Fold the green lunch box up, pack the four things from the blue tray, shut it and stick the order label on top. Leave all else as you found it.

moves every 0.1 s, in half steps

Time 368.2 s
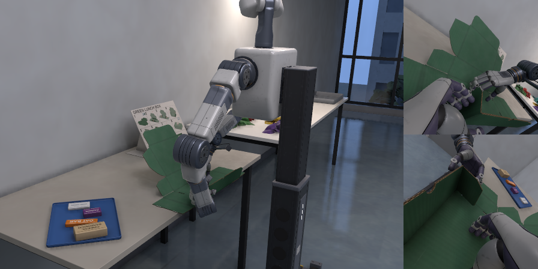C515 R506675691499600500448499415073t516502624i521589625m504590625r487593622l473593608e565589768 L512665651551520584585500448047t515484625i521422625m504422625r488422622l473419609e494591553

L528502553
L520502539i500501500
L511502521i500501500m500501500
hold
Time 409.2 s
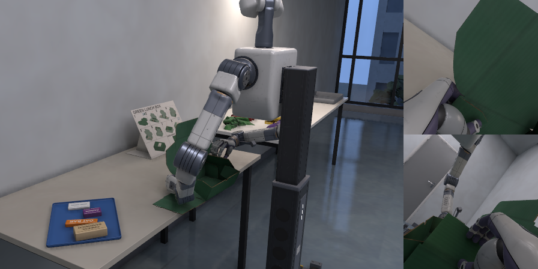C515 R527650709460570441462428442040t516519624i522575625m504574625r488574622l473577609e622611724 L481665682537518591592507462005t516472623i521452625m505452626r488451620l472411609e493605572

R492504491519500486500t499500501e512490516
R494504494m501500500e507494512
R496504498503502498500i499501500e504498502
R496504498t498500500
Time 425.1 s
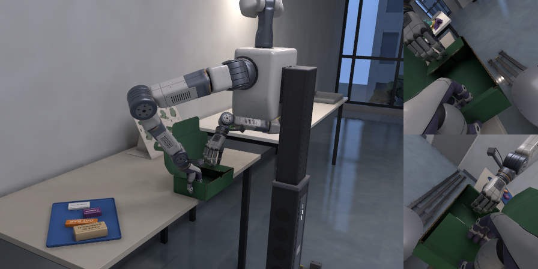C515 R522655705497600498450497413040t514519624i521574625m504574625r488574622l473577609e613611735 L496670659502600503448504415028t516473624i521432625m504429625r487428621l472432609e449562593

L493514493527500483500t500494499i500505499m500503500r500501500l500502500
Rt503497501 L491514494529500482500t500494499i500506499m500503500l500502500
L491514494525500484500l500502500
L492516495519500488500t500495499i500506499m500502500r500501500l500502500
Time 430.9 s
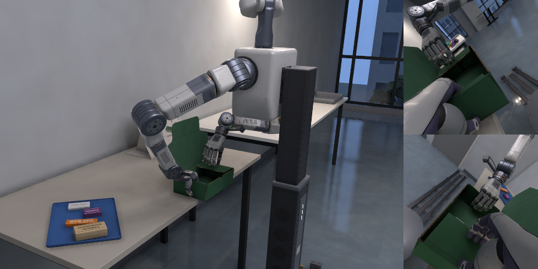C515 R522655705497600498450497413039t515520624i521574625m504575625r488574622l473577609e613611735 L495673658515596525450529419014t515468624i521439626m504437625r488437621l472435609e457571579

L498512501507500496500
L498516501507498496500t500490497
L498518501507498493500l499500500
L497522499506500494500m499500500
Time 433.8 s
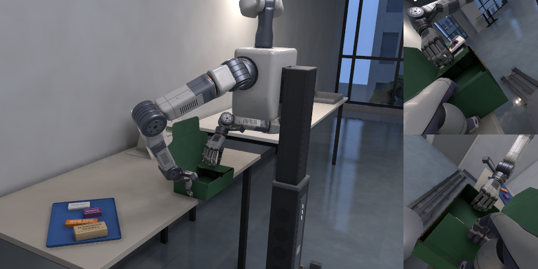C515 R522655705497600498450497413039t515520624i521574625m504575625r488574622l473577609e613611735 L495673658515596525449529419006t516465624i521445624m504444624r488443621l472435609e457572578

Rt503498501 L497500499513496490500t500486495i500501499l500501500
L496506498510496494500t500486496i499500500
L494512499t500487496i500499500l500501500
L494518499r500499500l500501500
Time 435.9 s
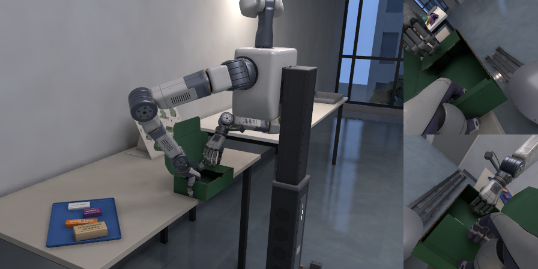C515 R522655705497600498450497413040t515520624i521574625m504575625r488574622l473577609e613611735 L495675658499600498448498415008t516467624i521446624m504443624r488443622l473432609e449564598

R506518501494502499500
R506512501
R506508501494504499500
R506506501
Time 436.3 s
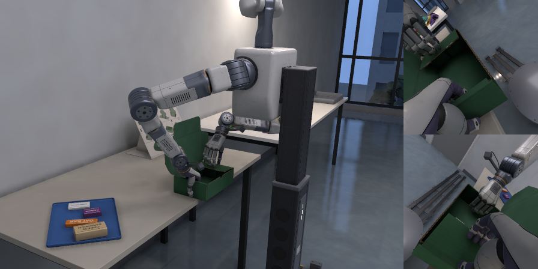C515 R522654706497600497449496414041t515518625i521574625m504574625r488574622l473577609e613611735 L495675659499600498448498415008t516467624i521446624m504443624r488443621l473432609e449564598

R505508504496504500500
R503512505t504501500
R502516503
R503520501t502502500
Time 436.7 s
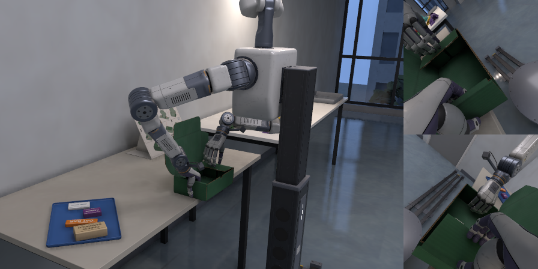C515 R522654706497600497448495415042t517517625i521574625m504574625r488574622l473577609e614611735 L495675658499600498448498415008t516467624i521446624m504442624r488443621l473432609e449564598

R503522501m500499500
R503524501t501502500
hold
hold
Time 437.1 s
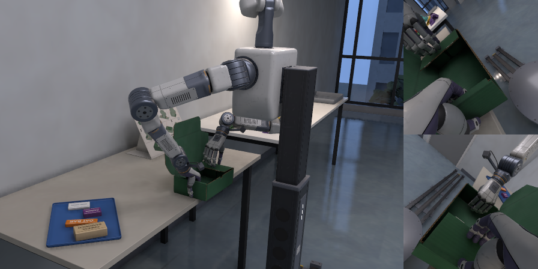C515 R522655706497600497448496415038t517520624i521574625m504574625r488574622l473577609e614611735 L495675658499600498448498415008t516467624i521446624m504442624r488443621l473432609e449564598

Rt500499501
Rt500498501
Rt500491501i500506500m500507500r500507500l500506500
R504518502499500498500t500487501i500509500m500509500r500509500l500508500
R505514504502500496500t499485501m500508500
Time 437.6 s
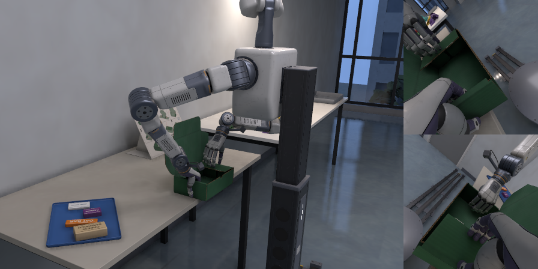C515 R523655706498600499448498415053t516513624i521581625m504580625r488582622l473584609e614611735 L495675659499600498448498415008t516467624i521446624m504442624r488443621l473432609e449564598

R504510507506500494500t500487500m500506500
R504502507507500493500t500494500
R505500508t500499500
R505500508499500498500t499505500
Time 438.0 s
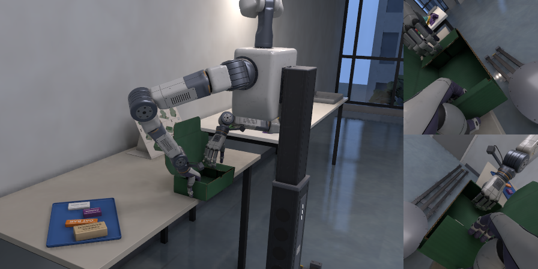C515 R524655707501600503448503415064t516505625i521583625m504585625r488583622l473585609e613611735 L495675659499600498448498415008t516467624i521446624m504442624r488443621l473432609e449564598

R504504510492500505500
R503510508485500510500m501499500
R503514505477500512500t500502500
R502516503472500515500m500498500
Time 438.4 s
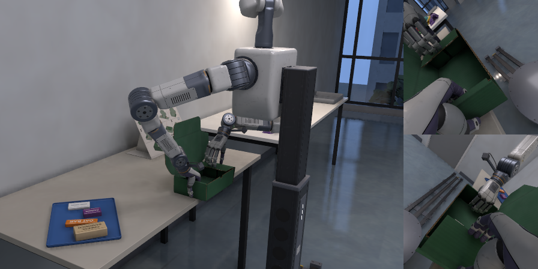C515 R524655708494599491448489415060t515508624i521583625m504584625r488583622l473585609e616609736 L495675658499600498448498415008t516467624i521446624m504442624r488443621l473432609e449564598

R502522503470500516500t500505500i500497500m500499500r500496500l500496500e520496487
R502530503470500516500t501511500i500495500m500499500
R500536500473500514500t501517500i500493500m500498500 L497514499
R499538498477500512500i500496500m500497500r500503500l500504500
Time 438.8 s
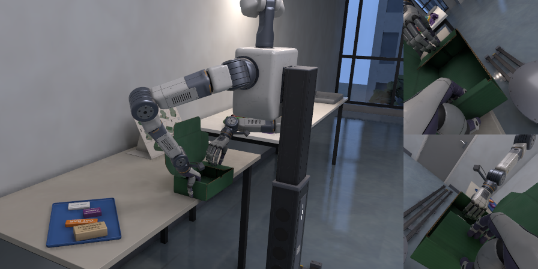C515 R524655709484596476450471418040t515525622i521578625m504582625r488580622l473581609e620608735 L495675659499600498448498415008t516467624i521446624m504443624r488443621l473432609e449564598

Rt501497502i500497500r500497500l500497500
R496532493490498504500t500492503i500499500m500499500 Lt500490497m500499500r500501500
Rt500494503m500497500r500499500l499500500
Rt500498501i500497500r500494500l499495500
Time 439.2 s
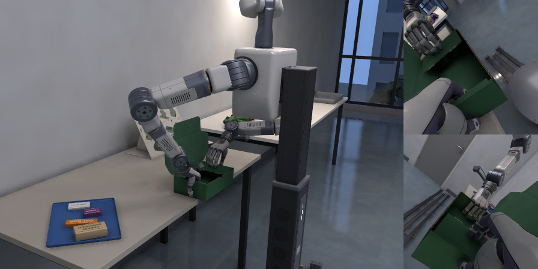C515 R524659708482594472451467419046t515517624i521577625m504580625r488578622l472581610e620608734 L495675659499600498448498415008t516468624i521446624m504442624r488444622l472432609e449564598

R498502497t500501500i500498500
hold
Rt500501500i500499500
hold
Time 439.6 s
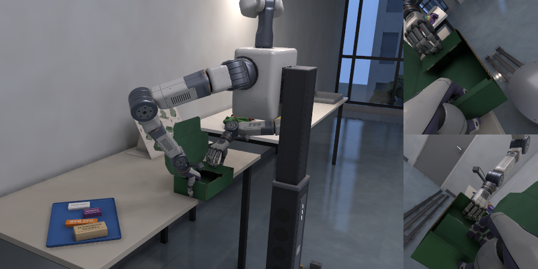C515 R524659708482594471451466420046t515516624i521576625m504578625r488572622l472575609e620608733 L495675659499600498448498415009t516468624i521446624m504442624r488444621l472432609e449564598

hold
R499504498501500497500t500506499i500498500m500499500
R499506498502500496500t500508499i500497500
R499508498508500495500i500496500m500498500l500499500
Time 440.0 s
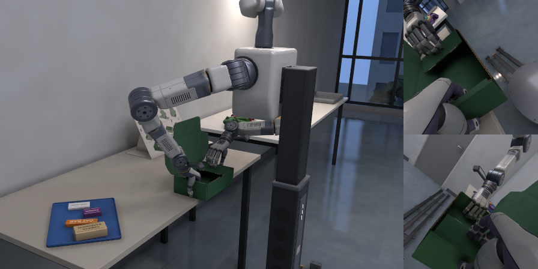C515 R524660708483594472451467420045t515517624i521576625m504578625r488572622l472575609e620608734 L495675659499600498448498415009t516468624i521446624m504442624r488444621l472432609e449564598

R499510498512500493500
R499512498515500490500
R500514500515500490500
R500514500515500490500
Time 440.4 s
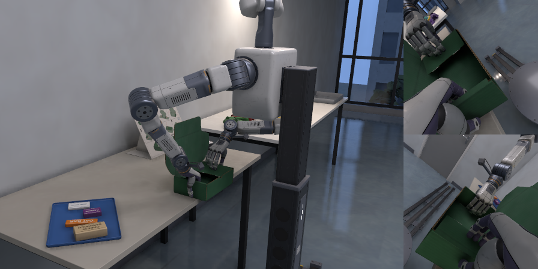C515 R524661708488598482449478417041t515520624i521575625m504577625r488572622l472574609e619608734 L495675659499600498448498415009t516468624i521446624m504442624r488444621l472432609e449564598

R500516500515500490500t501505500
R500514500515500490500
R500514500515500490500t501505500i500495500m500497500r500497500l500498500
R501516502513500490500
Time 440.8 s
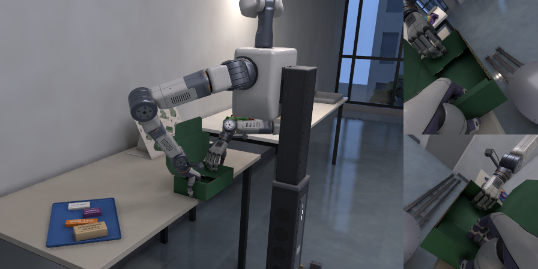C515 R525663709494599491448489415036t515522624i521572625m504575625r488571622l472573609e618609735 L495675659499600498448498415009t516468624i521446624m504442624r488444621l472432609e449564598

R501518502509500492500i500496499
R502518503508500495500t500503499
R502518503510500494500t500503499i500499500
R502518503510500494500
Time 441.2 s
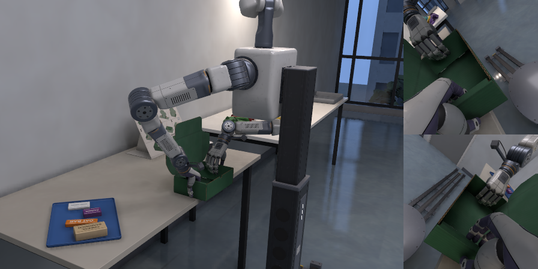C515 R525666709498600497447496415032t515525623i521571625m504574625r488569622l472572609e617610735 L495675659499600498448498415009t516468624i521446624m504442624r488444621l472432609e449564598

R502518503510500494500t500503500i500497500m500498500r500499500l500497500
R502516503508500495500i500496500
R501516506507500496500t499503500i500496500m500498500l500497500
R503516508500500500500t499503500i500496500m500498500r500499500l500498500
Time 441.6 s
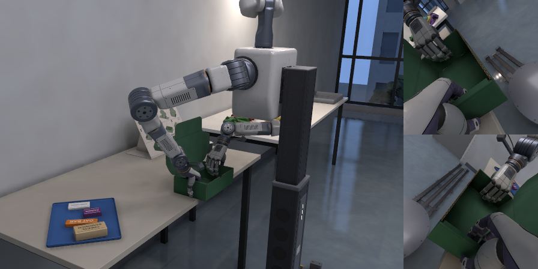C515 R526669710500600502447502415027t515528623i521569625m504571625r488568622l472569609e615610734 L495675659499600498448498415009t516468624i521446624m504442624r488444621l472432609e449564598

R503514508490500504500t501505499i500496499m500497499l500498500
R505514508480500510500t501506499i500495499r500499500l500498500
R504514510475500516500t501506499i500495499m500497500r500499500l500498500
R506516510473500517500
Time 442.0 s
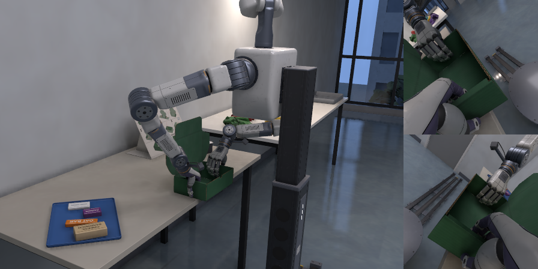C515 R526670710492599488448486416023t515530623i521568625m504569625r488568622l472566610e618609735 L495675659499600498448498415009t516468624i521446624m504442624r488444621l472432609e449564598

R505518511475500516500i500494499r500498500
R505520511480500513500
R504522510485500510500t500504499l500498500
R504524510489502505500r500497499
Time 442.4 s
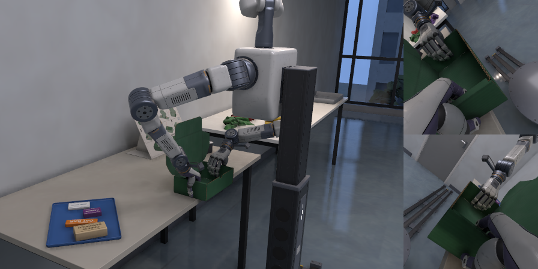C515 R526671711483595474451469419023t515530623i521568625m504569625r488568622l472568610e619609734 L495675659499600498448498415009t516467624i521446624m504442624r488444621l472432609e449564598

R504526510490502504500
R504528510492500503500
R505530508494500501500t501505499i500494499r500498500l500497499
hold
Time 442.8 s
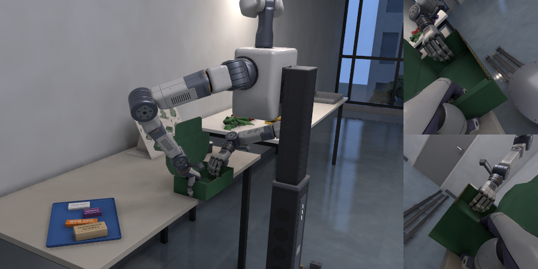C515 R526673711479593469452463420025t515530623i521570625m504570625r487570622l472569610e618609733 L495675659499600498448498415009t516467624i521446624m504442624r488444621l472432609e449564598

R504524507498502497500r500498499l500497499
R504522507l500498500
hold
Rr500498500l500498500
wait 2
R503518505t501508498i500489498m500495499l500498500
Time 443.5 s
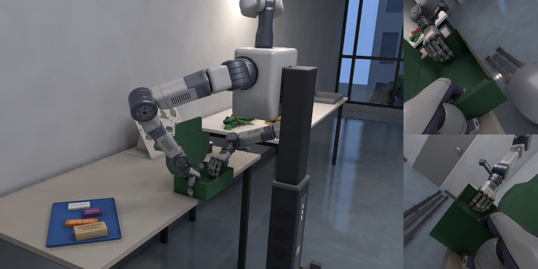C515 R526673711479592468452462421025t515531623i521571626m504571626r487572622l472572609e618610733 L495675659499600498448498415009t516467624i521446624m504442624r488444621l472432609e449564598

R503516505503502493500t502520494i499483496m500492498r501496499
R503512505507502493500t503525491i499480495m500490497r501495499
R502510503511500491500t503525490i499480494
R502506503511500491500t503525490i499480494m500490497l500497500
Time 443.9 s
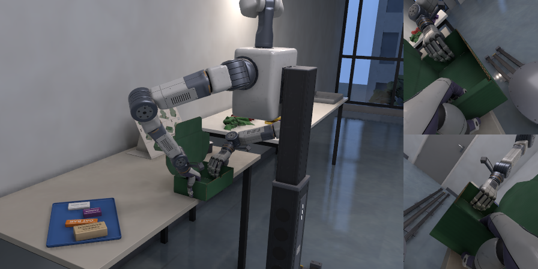C515 R526673711480594471451465420023t515533623i521570626m504571625r488571622l472571609e619609734 L495675659499600498448498415009t516467624i521446624m504442624r488444621l472432609e449564598

R501504502511502491500t503526489i499479494r500495499
R502504503511502491500t504527488m500490497
R500502504509500492500t504529487i500479494l501498500
R500502504507500493500t504530486
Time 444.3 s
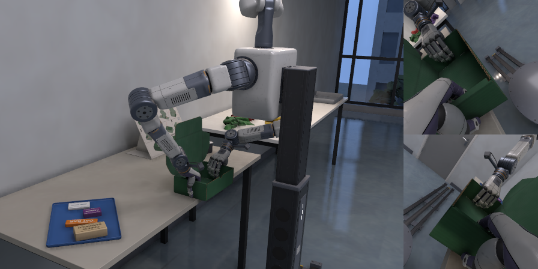C515 R526673711485596477450473418022t515532623i520569625m504569625r487570621l472570609e619609735 L495675659499600498448498415008t516467624i521446624m504442624r488444621l472432609e449564598

Rt504531485i500479493l500498500
Rt504532484r500496499
Lt500492498i500501500r500501500
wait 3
R502502503
R502500503502500496500
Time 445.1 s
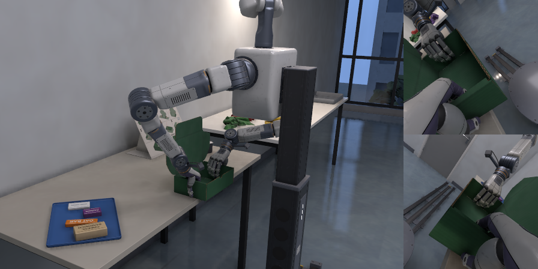C515 R526673711486597479449475418022t515532623i522568625m504569625r487569621l472568609e619609735 L495675659499600498448498415008t516467624i521446624m504442624r488445622l472432609e449564598

R500498504506500494500
R499494503508500495500
R499492503508500495500
R499492503507500496500
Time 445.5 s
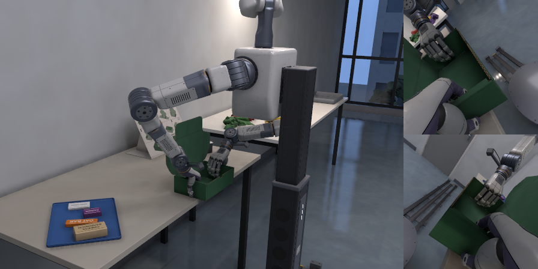C515 R526672711488598482449478417021t515532623i522568625m504569625r487569621l472568609e619608736 L495675659499600498448498415008t516467624i521446624m504442624r488445622l472432609e449564598

R499494503507500496500
R499496503
Rl500497499
hold
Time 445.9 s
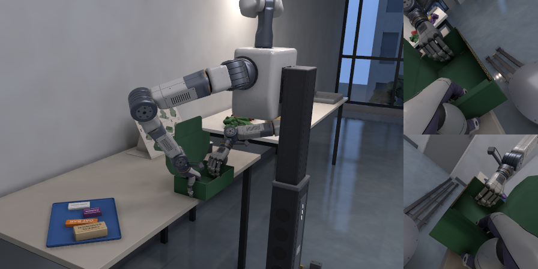C515 R527671711490598484449481416021t515532623i522568625m504569625r487568621l472567609e619608736 L495675659499600498448498415008t516467624i521446624m504442624r488445622l472432609e449564598

hold
hold
R499500506t502525489i499483495m500494499r501498500l500499500
R499500506498502501500t501519493i499487497m500496500r500499500
R499502506497502502500t501515495i499489498m500497500
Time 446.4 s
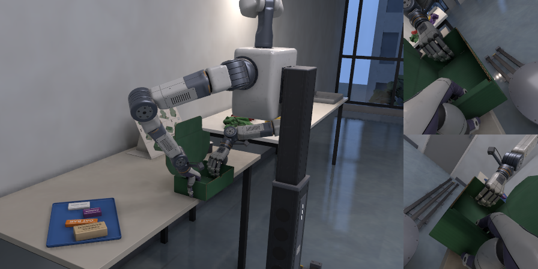C515 R526671711490598484449481416022t515532623i521568625m504569625r488569621l472567609e619608736 L495675659499600498448498415008t516467624i521446624m504442624r488445622l472432609e449564598

R500504504493500504500t501512496i499490498m500498500r500499500l500499500
R500504504493500504500t500511496i499491498
R500504504493500504500t500509497i499492498m500498499r501500500l501500500
R498504504493502504500t500508497i500493498m500499499
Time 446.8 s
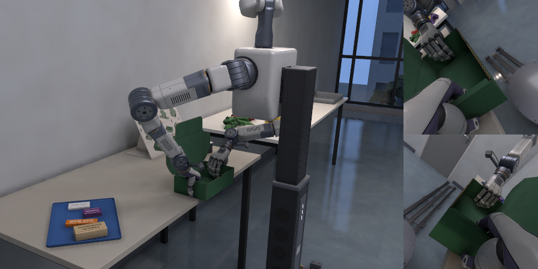C515 R527672711487597479449476417023t515531623i521568626m504569626r488569622l472567609e619608735 L495675659499600498448498415008t516467624i521446624m504442624r488445622l472432609e449564598

R499506506492502505500
R500508504492500505500t500508498i500494499r499500500
R500512504493500504500l499500500
R499514503493500504500t500507499
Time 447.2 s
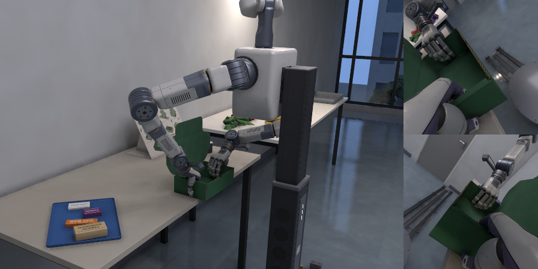C515 R527673711483595474450469419023t515531623i521569626m504570625r487570622l473569609e619609735 L495675659499600498448498415008t516467624i521446624m504442624r488445622l472432609e449564598

R499518503493500504500t500505499
R499522503492500503500l500499500
R499524503494500501500
hold
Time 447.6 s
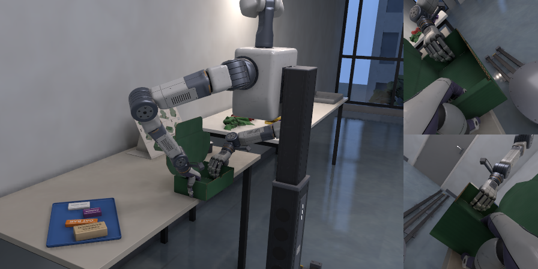C515 R526674711480593469452463421024t515531623i521570626m504570625r487570622l472570609e618609734 L495675659499600498448498415008t516467624i521446624m504442624r488445622l472432609e449564598

R501520502497502499500t501504499i500492498m500497499l500499500
hold
hold
hold
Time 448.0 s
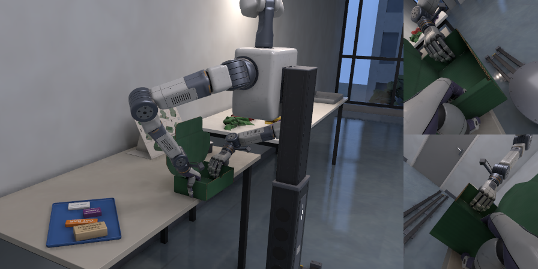C515 R526674711479593468452462421024t515531622i521570626m504570625r487571622l472571609e618609734 L495675659499600498448498415008t516466624i521446624m504442624r488445622l472432609e449564598

R501516502502500496500t501508499i499490498m500496499r501498499l500499500
R501514502504502495500t502519494i499484496m500493498r501496499l500498500
R501512502505502492500t504531487i499477493m500489497r501495499
R500508500506502491500r500495499 Lt501492498i499502499r500501499
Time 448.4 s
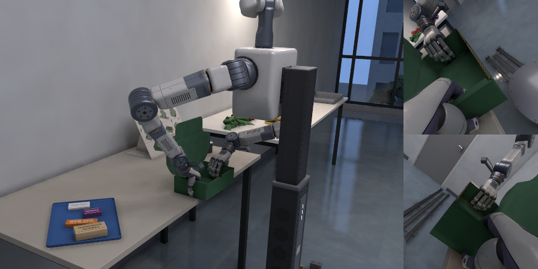C515 R527674711481594471451465420022t515532622i521570626m504570625r488570621l472571609e619609734 L495675659499600498448498415008t516467624i521446624m504442624r488445622l472432609e449564598

R498504501509500492500l500497500
R498500501511500491500t504530486
R498500501509502492500t504531486
R498498501508502495500
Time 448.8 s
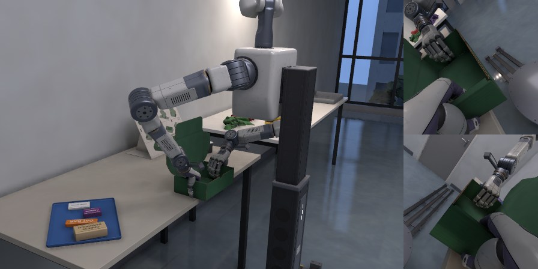C515 R526673711485596477450472418022t515532623i521568626m504569625r487569621l472569609e618609735 L495675659499600498448498415007t515466624i520446623m504442624r488445621l472432609e449564598

R501498502507500496500
hold
R499500503
Rt504532485m501491497r500496499l500498500
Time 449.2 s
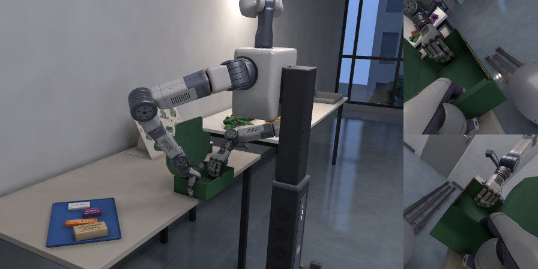C515 R527673711487597479449475417021t515532623i521568625m504568625r487569621l472568609e619608736 L495675659499600498448498415007t515466624i520446623m504442624r487445621l472432609e449564598

hold
hold
Rt504535483i499477492m500489497l500498500
Lt502492498i500502500r500500501
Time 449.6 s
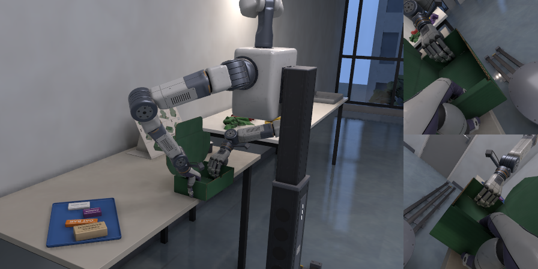C515 R527673711487597479449475417020t515532623i521567625m504567624r487568621l472567609e619608736 L495675659499600498448498415007t515466624i520446623m504442624r487445621l472432609e449564598

hold
hold
Ri499479493l500498500 Lr500502499
hold
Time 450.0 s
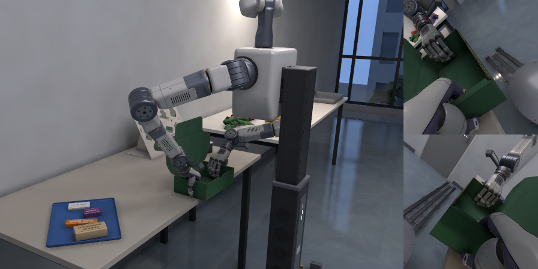C515 R527673711487597479449475417018t515533623i521565625m504566624r487567621l472566609e619608736 L495675659499600498448498415007t516466624i521446624m504442624r487445622l472432609e449564598

hold
R498498501
R498498501503502498500t505535483i500480493m501492498l501497500
R498496501505502497500
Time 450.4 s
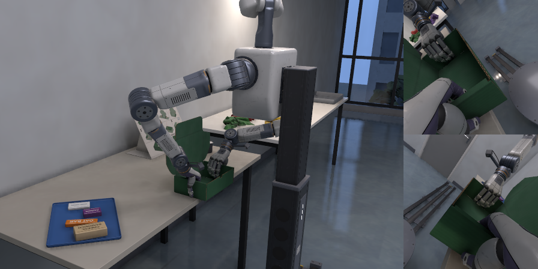C515 R527673711487597480449476417017t515533623i521565625m504565624r487566621l472566610e619608736 L495675659499600498448498415007t516467624i521446624m504442624r487445621l472432609e449564598

R498494501507500496500
R498492501506500494500
R498492501506500494500
R500494500
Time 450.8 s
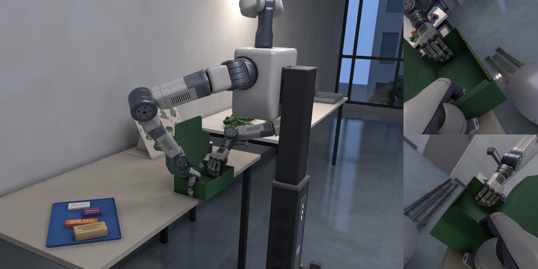C515 R526672711489598483449480417017t516533623i521565625m504565625r487566621l473565610e619608737 L495675659499600498448498415008t516467624i521446624m504442624r487445621l472432609e449564598

R500496500503500498500
R500498500503502498500
hold
hold
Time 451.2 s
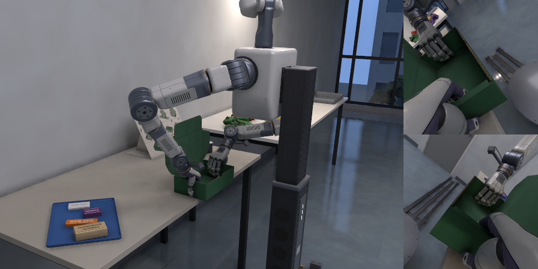C515 R527671711490598485448482416016t516533623i521565625m504565625r487566621l473565610e619608737 L495675659499600498448498415008t516467624i521446624m504442624r487445621l472432609e449564598

hold
R499502503497500499500t503527487i499484495m500494498r500499501l500497499
Rt502522491i499488496m500496499r500500501l500498499
R499502503497500502500t502518493i499490497m500497499
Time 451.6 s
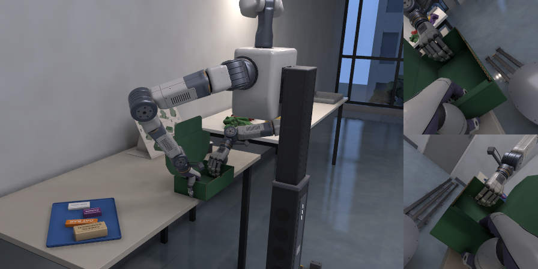C515 R527671711490598484449481416017t516533623i521565625m504566625r487566622l472565609e619608737 L495675659499600498448498415008t516467624i521446624m504442624r487445621l472432609e449564598

R498502501493500504500t501515495i499491498m500498500r500499500l500499500
R499504503492502505500t501513496i500492499m500498500l500499500
R498506501492502505500t501512496i500493499m500499500l500499500
R498506501492500505500t501511496i500494498 Lr500500501
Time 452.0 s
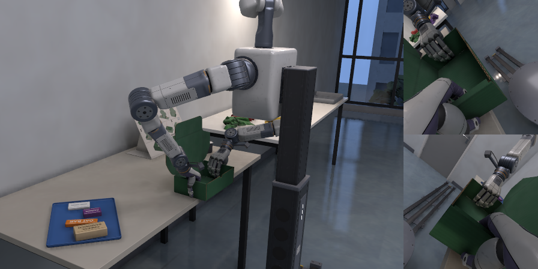C515 R527672711487597479449475418018t515532624i521565626m504566625r487566622l472566609e619608736 L495675659499600498448498415008t516467624i521446624m504442624r487445621l472432609e449564598

R498506501492500505500t501510496
R498508501492500505500t501510497i500495499
R501512502493500504500t501510497
R501512502493500504500t501509498
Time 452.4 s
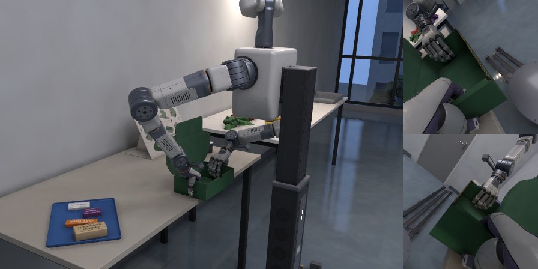C515 R527673711483595473451468419019t516532623i522565626m504566625r487566622l472566609e619608735 L495675659499600498448498415007t516467624i521446624m504442624r487445623l472432609e449564598

R501516502493502504500
R501518502493502504500
R501520502492500503500i499496499m499500500l500498500
R501522502l500498500
